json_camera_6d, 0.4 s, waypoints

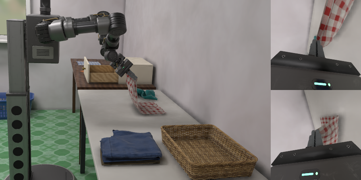R -3 -79 1972, 71 63 33, -67 74 4, 2. L -58 -143 2212, 71 63 33, -67 74 4, 3. Base. Camera 666, 6 -97 -24
{"right": {"position": [-0.003, -0.079, 1.972], "rotation": [0.218, 0.252, -0.943, -0.674, 0.738, 0.041], "gripper": 0.002}, "left": {"position": [-0.058, -0.143, 2.212], "rotation": [0.217, 0.248, -0.944, -0.672, 0.740, 0.040], "gripper": 0.003}, "base": [0.000, 0.000, 0.000]}

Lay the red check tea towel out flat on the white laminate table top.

{"right": {"position": [-0.126, 0.023, 1.981], "rotation": [0.158, 0.249, -0.956, -0.796, 0.605, 0.026], "gripper": 0.003}, "left": {"position": [-0.169, -0.038, 2.225], "rotation": [0.158, 0.253, -0.954, -0.800, 0.599, 0.027], "gripper": 0.003}, "base": [0.000, 0.000, 0.000]}
